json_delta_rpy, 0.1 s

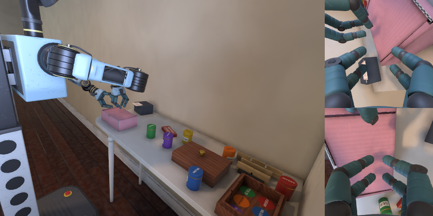R 454 -33 873, 17 -5 -98, 97 -14 18, 13, tips 19 -15 130, 19 14 129, -19 14 129, -19 -14 129. L 456 70 864, 40 -80 -45, -37 31 -88, 41, tips 19 29 131, 19 -29 131, -19 -29 131, -19 29 131. Base. Camera -155 -844 1217, 75 58 -32, 63 -77 10

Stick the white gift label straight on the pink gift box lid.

{"right": {"position": {"x": 22.8, "y": 1.3, "z": 0.3}, "rotation": {"roll": -0.7, "pitch": -4.5, "yaw": -0.9}, "grip": 0.23}, "left": {"grip": 0.43}}
